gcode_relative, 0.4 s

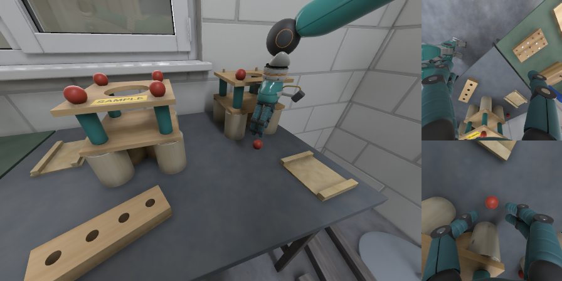R 352 -456 83, 0 0 -100, -16 99 0, 48, tips 0 -33 145, 12 32 146, -12 32 146. L 428 332 295, 0 0 -100, 94 34 0, 126, tips 0 75 146, 12 -74 147, -12 -74 147. Base. Head -43 34. Camera 172 -60 307, 60 -56 -57, -68 -73 0

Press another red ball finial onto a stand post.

T1 G91 G1 X-0.1 Y0.2 Z-6.3 A0.0 B0.0 C0.0 S47.9
